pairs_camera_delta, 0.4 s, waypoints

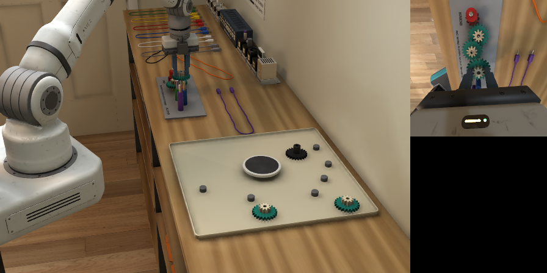R -79 -212 1883, 1 86 50, 97 -13 22, 27. Base. Camera 837, -1 -87 -49

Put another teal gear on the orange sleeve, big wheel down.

position x=+0 y=+8 z=+5 grip=-10 | base forward=+0 left=+0 turn_left=+0.0
